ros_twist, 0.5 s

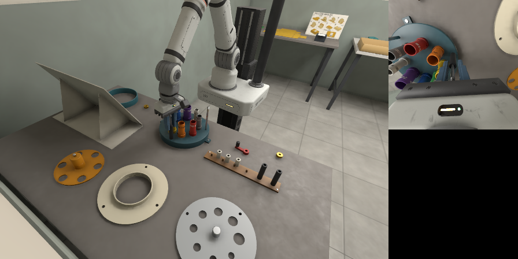R 549 35 102, 0 -1 -100, 100 -10 0, 23. Base. Camera 989 458 578, -64 -44 -63, -60 80 5

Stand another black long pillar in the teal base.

twist: {linear: {x: 0.010, y: 0.119, z: 0.120}, angular: {x: -0.01, y: 0.00, z: -0.12}}
gripper: {position: 0.035}
cmd_vel: {linear: {x: 0.000, y: 0.000}, angular: {z: 0.000}}
